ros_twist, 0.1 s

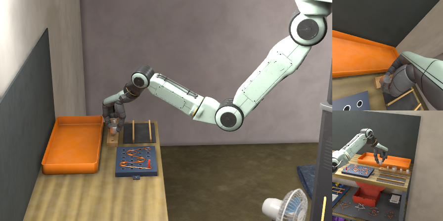R 686 327 86, 4 1 -100, 99 14 4, 13, tips 20 33 149, 21 78 150, 8 53 80, -13 49 72. Base. Camera -828 1514 915, 67 -65 -37, -70 -72 0

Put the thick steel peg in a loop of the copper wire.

twist: {linear: {x: -0.220, y: 0.029, z: 0.032}, angular: {x: 0.00, y: 0.00, z: 0.00}}
gripper: {position: 0.000}
thumb: {thumb_x: 0.000, thumb_y: 0.000, thumb_z: 0.000}
index: {index_x: 0.000, index_y: 0.000, index_z: 0.000}
middle: {middle_x: 0.000, middle_y: 0.000, middle_z: 0.000}
ring: {ring_x: 0.000, ring_y: 0.001, ring_z: -0.010}
cmd_vel: {linear: {x: 0.000, y: 0.000}, angular: {z: 0.00}}
